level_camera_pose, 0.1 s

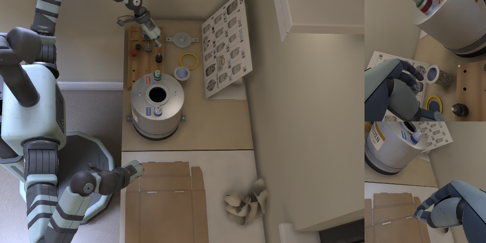R -60 1216 330, 0 100 0, 74 0 68, 0, tips 13 37 104, 14 46 105, 5 37 57, -8 35 50. L -11 1300 923, 8 100 2, -74 5 67, 28, tips 13 -11 90, 13 -67 91, 5 -36 62, -8 -34 55. Base. Camera 2264, 8 91 40, 100 -9 0
R485804332500600500574500568000t500500500i500500500m500500500r500500500 L497825481508600502426505567028t500500500i500500500m500500500r500500500 B500500500

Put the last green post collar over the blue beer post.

R485804333500600500574500568000t500502499i500497499 L496834491507600501417505556028
